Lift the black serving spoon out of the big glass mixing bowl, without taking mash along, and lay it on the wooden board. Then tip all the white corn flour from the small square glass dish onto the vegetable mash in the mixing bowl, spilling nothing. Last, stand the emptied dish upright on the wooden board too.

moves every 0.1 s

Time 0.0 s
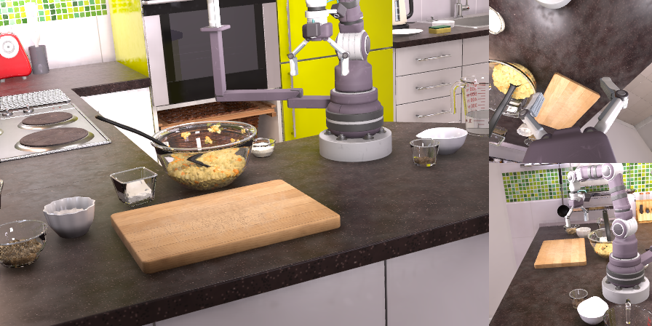C517 R535562594500600500592500461092e556509637

R500500500500500500460
R498502502501499501460
R494504504502497502460
R486508509505494503460
R478512515508490505465
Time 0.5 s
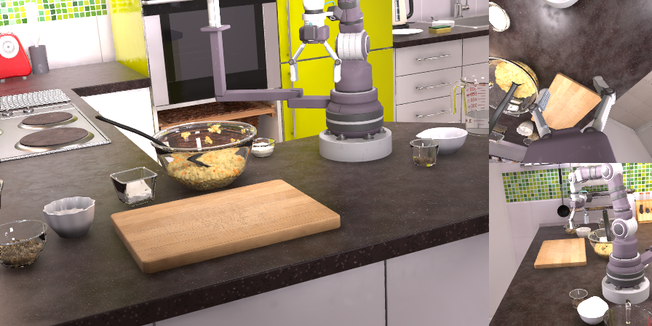C517 R533564595498600503594503465070e556510636

R470518521511486508500
R464522526514482510500
R459525529516480511500
R456525530516479512500
R458524529516480511500
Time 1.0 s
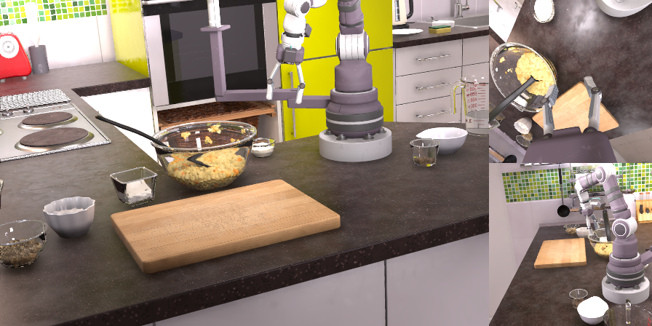C517 R516573606480596520597521494048e555511631

R463521526514482510500
R471517521512485508500
R479512515508489506500
R486507509505493504500
hold
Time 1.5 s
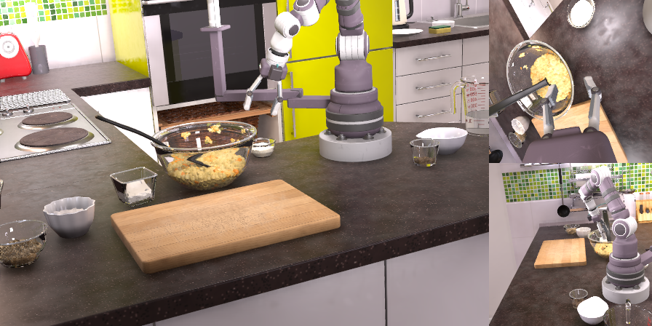C517 R506579613467590528594530515048e553514626

hold
hold
R500501500
R499504500
R497509500
R495516500
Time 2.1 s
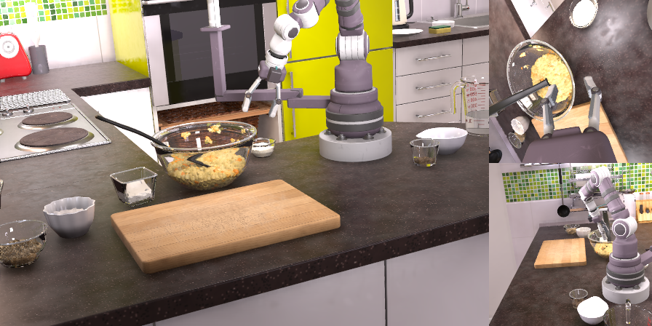C517 R505581613466590528594531515048e553514625

R492521499
R491525499
R491526498
R492522499
R494516499
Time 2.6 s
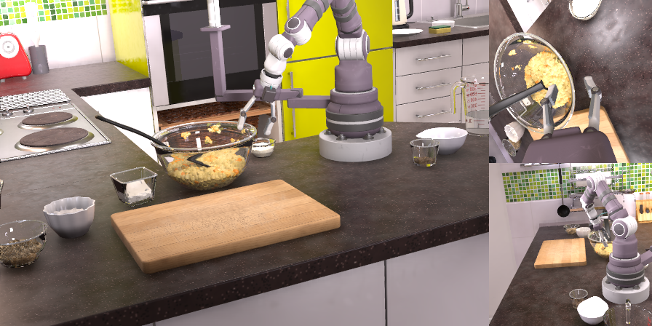C517 R501591613466590528594530515048e548519620

hold
hold
R500501500
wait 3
R500500500500500500460
R500500500500500500460
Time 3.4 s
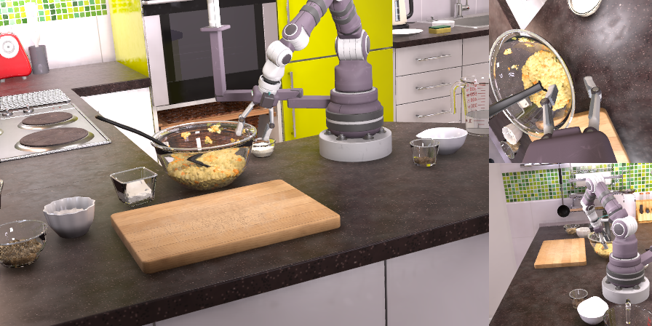C517 R501593613466590528594531515048e547520619

R500500500500500500460
hold
R500500500500500500460
hold
hold
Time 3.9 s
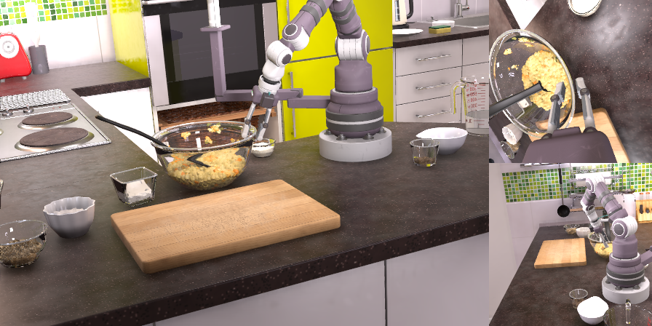C517 R501593613466590528594531515016e547520619

hold
hold
hold
R501499501
R503499501
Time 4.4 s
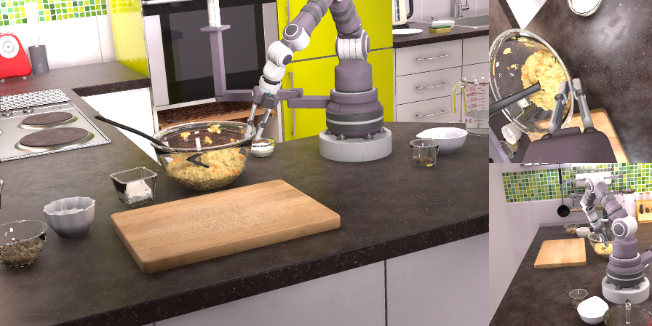C517 R501593613466590528594531516008e548520619

R508499502
R514499502500501500500
R519499503
R523499503
R525499503
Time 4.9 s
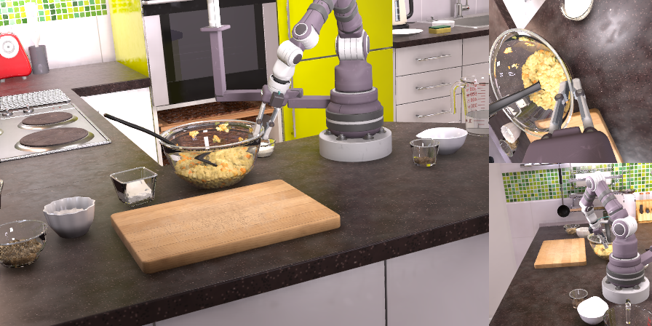C517 R506593614465590528594532515008e550518620

R526499503
R526499504
R526499504
R526499504
R526499503
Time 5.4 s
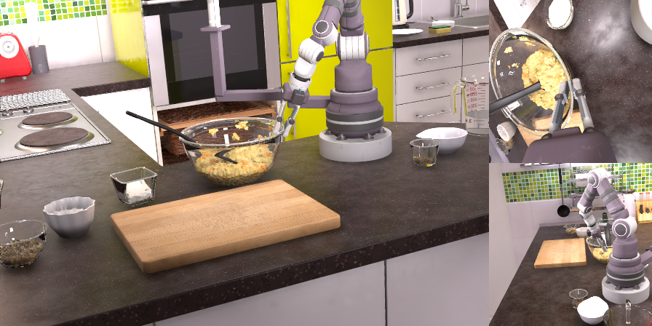C517 R517593615465590528594532515008e555514624

R525500503
R523500503
R519499503
R515499502
R510499501
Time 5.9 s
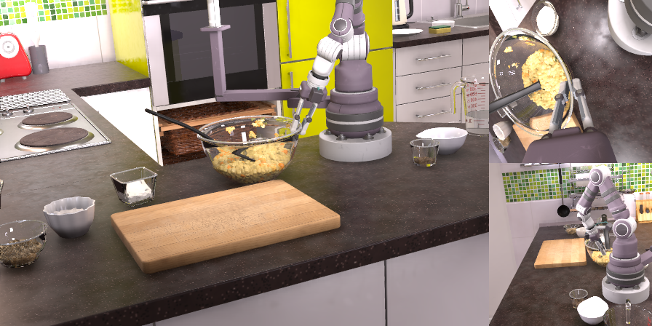C517 R526593617465590528594532515008e558513627

hold
hold
hold
hold
hold
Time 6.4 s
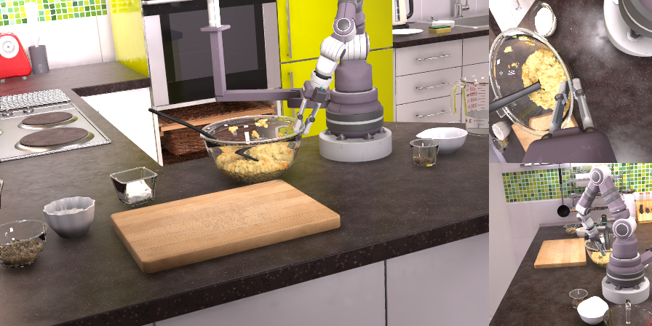C517 R527593617465590528594532515008e559512627

hold
hold
hold
hold
hold
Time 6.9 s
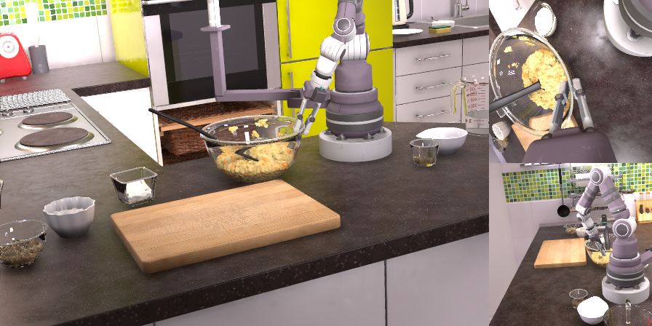C517 R528593617465590528594532515008e559512627

hold
hold
hold
hold
hold
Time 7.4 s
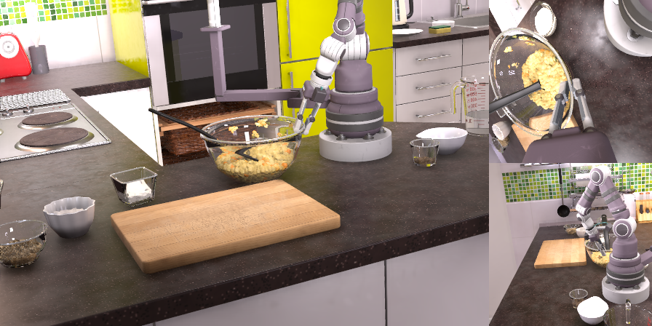C517 R528593617465590528594532515008e559512627

hold
hold
hold
hold
hold
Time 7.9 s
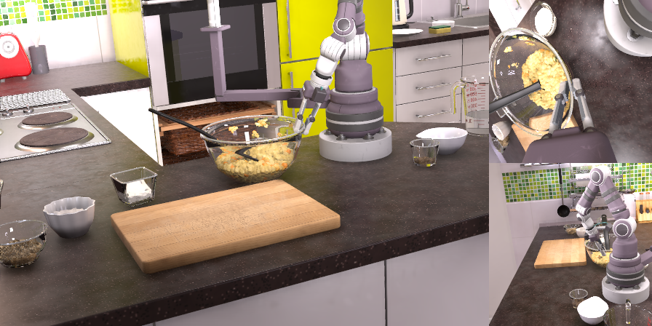C517 R528593617465590528594532515008e559512627

hold
hold
hold
hold
hold
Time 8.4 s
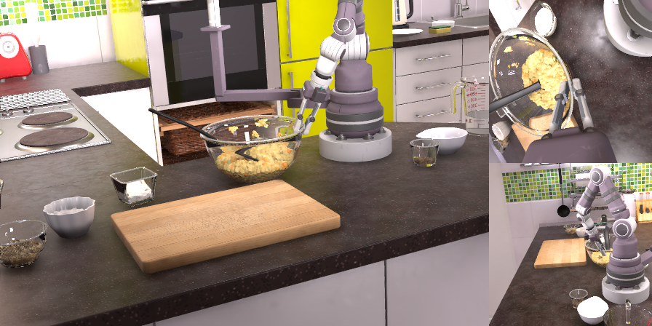C517 R528593617465590528594532515008e559512627

hold
hold
hold
hold
hold
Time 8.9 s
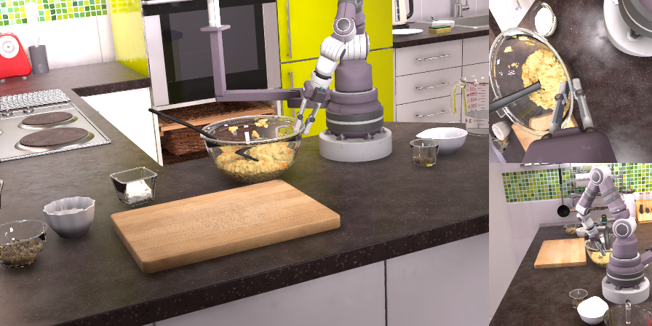C517 R528593617465590528594532515008e559512627

hold
hold
hold
hold
hold
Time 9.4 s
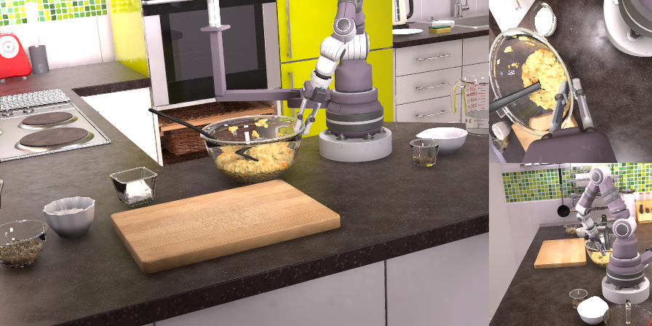C517 R528593617465590528594532515008e559512627

hold
hold
hold
hold
hold
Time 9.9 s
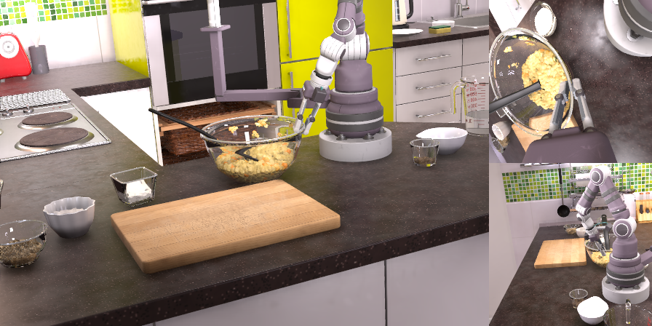C517 R528593617465590528594532515008e558512627

hold
hold
hold
hold
hold
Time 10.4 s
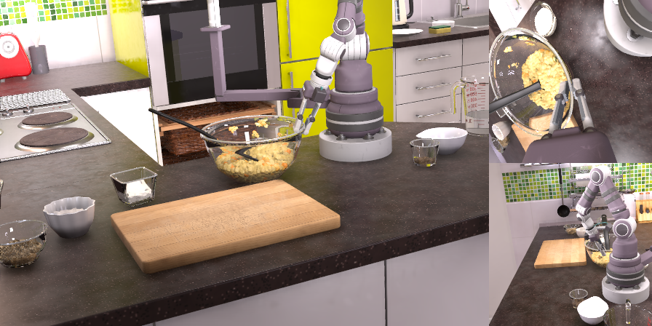C517 R528593617465590528594532515008e558512627

hold
hold
hold
hold
hold
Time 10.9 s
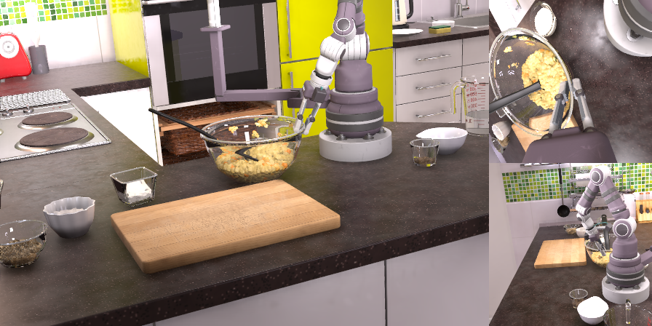C517 R528593617465590528594532515008e558512627

hold
hold
hold
hold
hold
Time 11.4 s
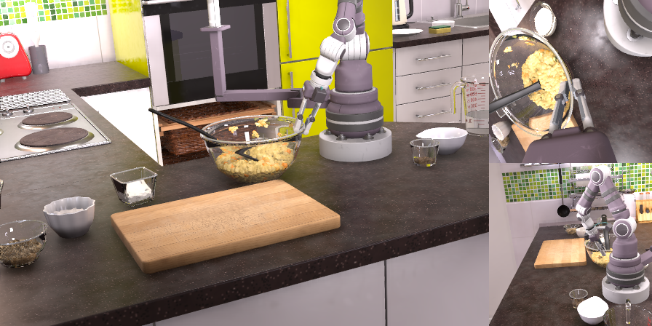C517 R528593617465590528594531515008e558512627

hold
hold
hold
hold
hold
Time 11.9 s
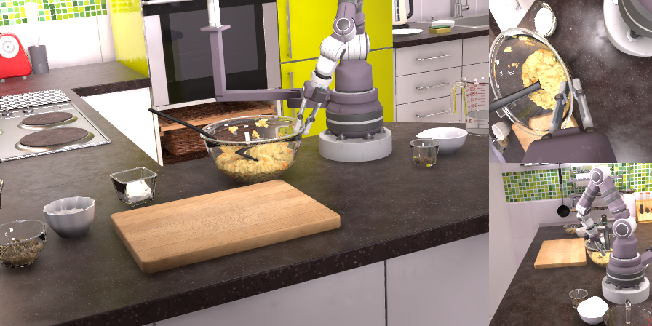C517 R528593617465590528594531515008e558512627

hold
hold
hold
hold
hold
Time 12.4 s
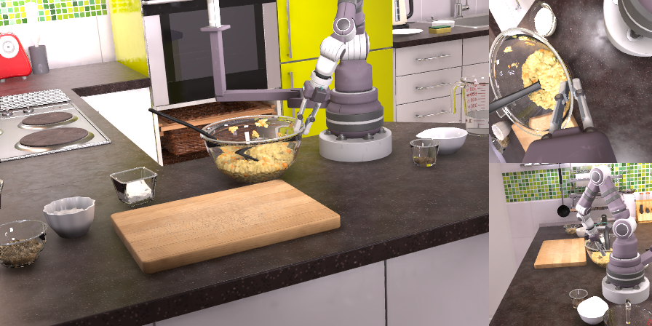C517 R528593617465590528594531515008e558512627

hold
hold
hold
hold
hold
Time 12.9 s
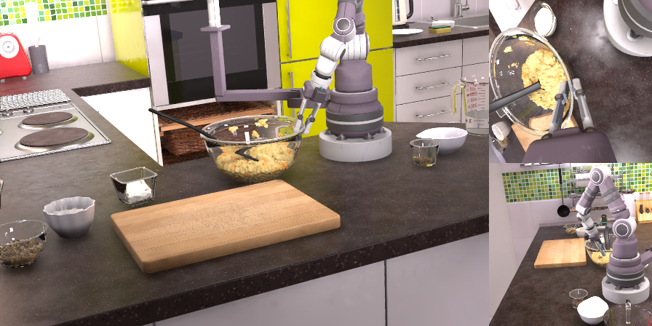C517 R528593617465590528594531515008e558512627

hold
hold
hold
hold
hold
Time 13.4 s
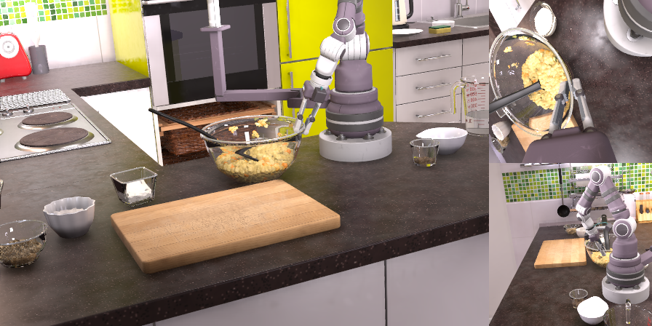C517 R528593617465590528594531515008e558512627

hold
hold
hold
hold
hold
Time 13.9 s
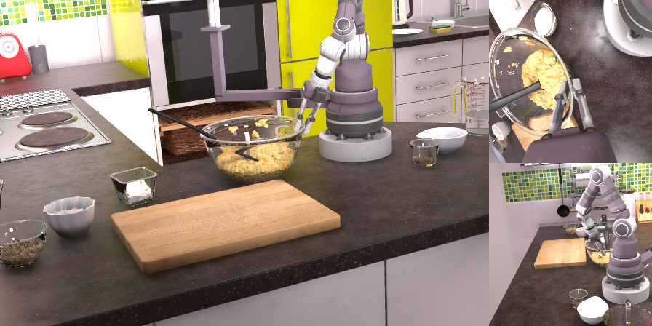C517 R528593617465590528594531515008e558512627

hold
hold
hold
hold
hold
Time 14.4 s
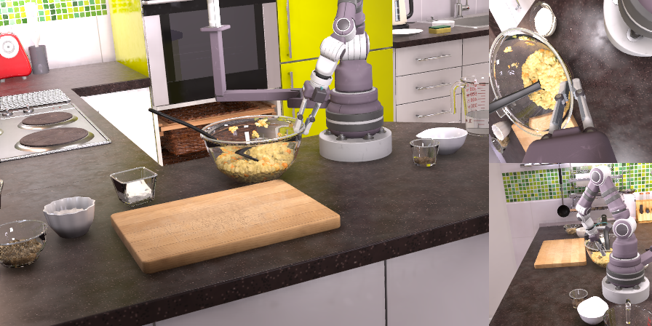C517 R528593617465590528594531515008e558512627

hold
hold
hold
hold
hold
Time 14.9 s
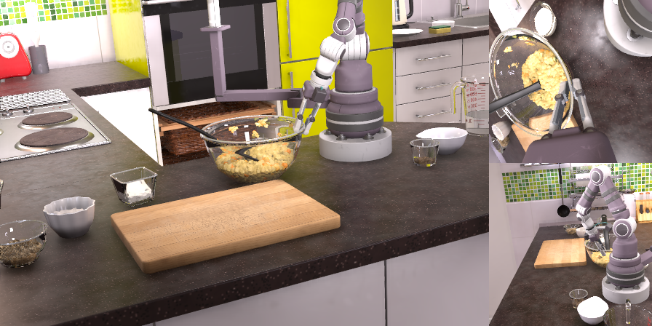C517 R528593617465590528594531515008e558512627

hold
hold
hold
hold
hold
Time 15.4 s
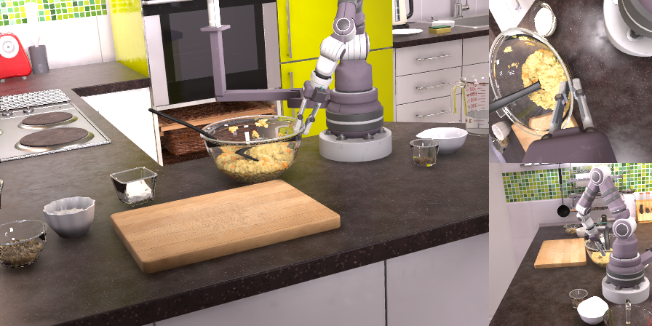C517 R528593617465590528594531515008e558512627

hold
hold
hold
hold
hold
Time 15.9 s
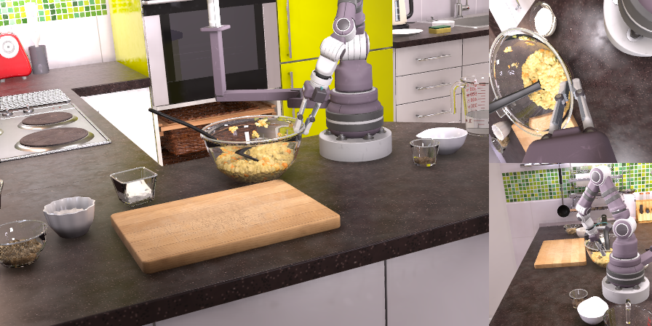C517 R528593617465590528594531515008e558512627

hold
hold
hold
hold
hold
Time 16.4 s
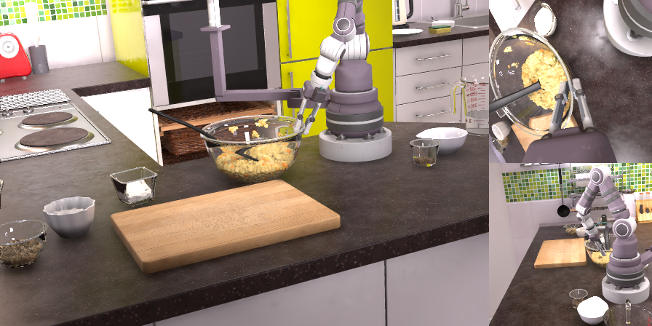C517 R528593617465590528594531515008e558512627

hold
hold
hold
hold
hold
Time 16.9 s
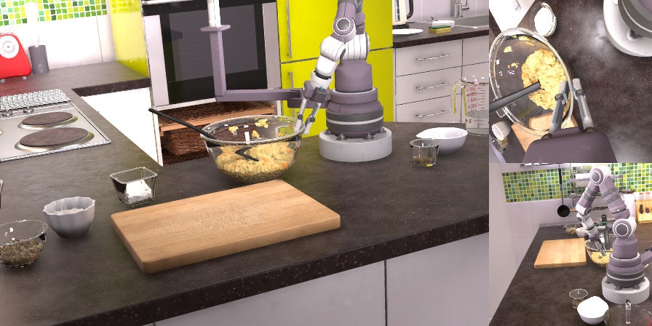C517 R528593617465590528594531515008e558512627

hold
hold
hold
hold
hold
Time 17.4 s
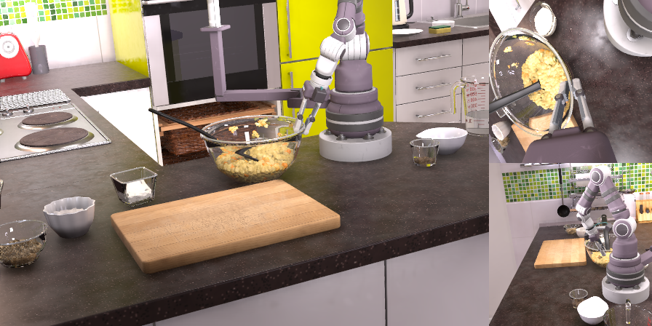C517 R528593617465590528594531515008e558512627

hold
hold
hold
hold
hold
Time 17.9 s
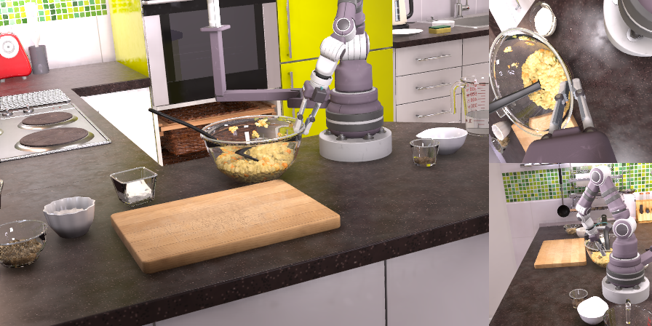C517 R528593617465590528594531515008e558512627

hold
hold
hold
hold
hold
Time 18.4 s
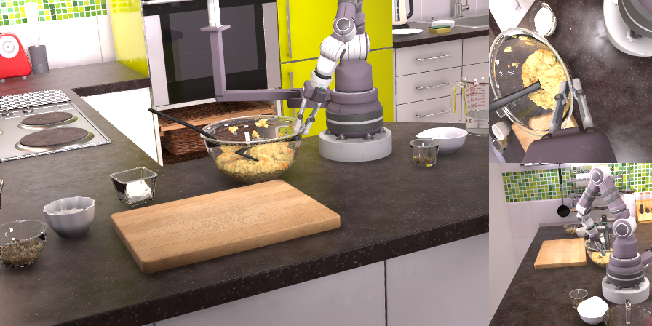C517 R528593617465590528594531515008e558512627

hold
hold
hold
hold
R500499500500500499540
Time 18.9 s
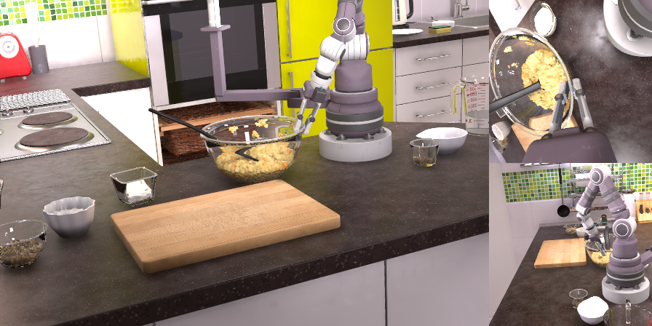C517 R528593617465590528594531515008e558512627

R500499500500500499540
R500499500500500499540
R500500500500500500540
R500500500500500500540
hold
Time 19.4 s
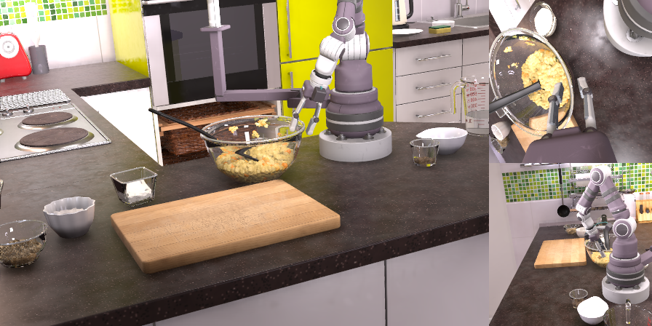C517 R528593617466590528594531515031e558512627

hold
hold
hold
hold
hold
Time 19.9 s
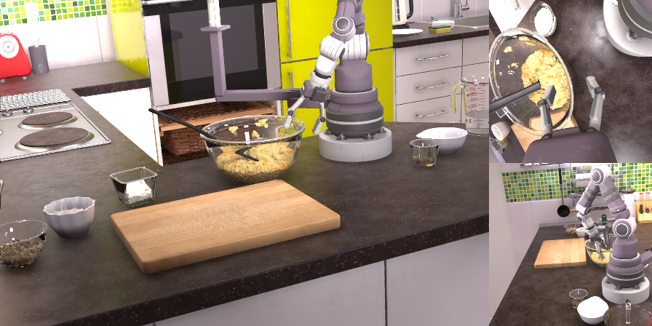C517 R528593617466590528594531515055e558512627

R502496500
R503491500
R504483500499501500500
R503476500499503500500
R497474499497509499500
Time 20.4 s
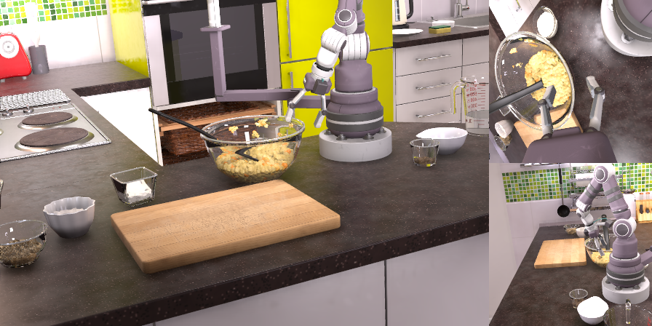C517 R529588617466590527594531514055e559511632

R488475497495515498500
R474481495492523497500
R463487492489529496500
R454492491488533495500
R450494491487535496500
